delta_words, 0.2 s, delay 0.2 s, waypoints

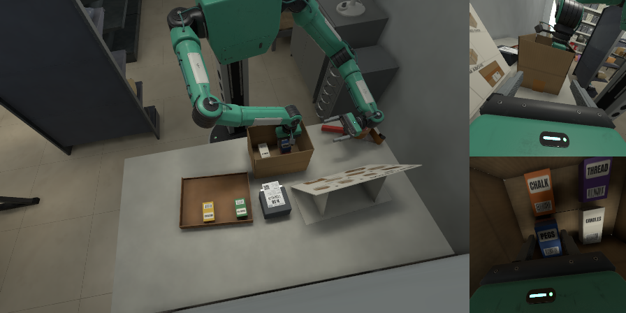R 188 987 652, 0 100 -3, -98 -1 -18, 54. L 396 918 673, -97 8 -22, -23 -6 97, 100. Base. Camera 1066, -6 86 51, 100 7 0

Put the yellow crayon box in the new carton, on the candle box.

R left 20 up 90 near 10 tipaway 0 L left 1 up 1 tipaway 0 B500500500
